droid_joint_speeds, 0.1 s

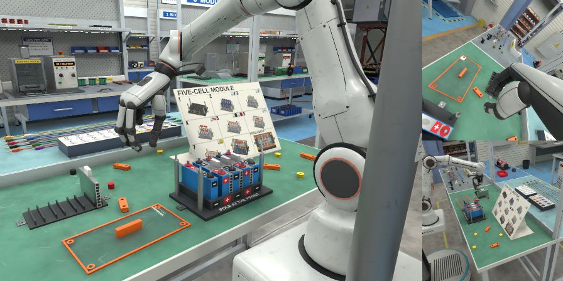R joints -5 17 95 17 83 -128, 570 186 173, 2 2 -100, -6 100 2, 29, tips 22 41 177, 33 91 178, 9 91 178, -14 57 93, -30 55 84. Torso joints 496. Base. Camera -211 521 438, 77 -56 -30, -58 -81 1

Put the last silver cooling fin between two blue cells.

[-0.34, 0.43, -0.58, 0.04, -0.12, 0.41, 0.78, 0.000, 0.000, 0.000, 0.000, 0.000, 0.000, 0.000, 0.000, 0.000, 0.000, 0.000, 0.000, 0.000, 0.000, 0.000, 0.000, 0.000, 0.000, 0.00]
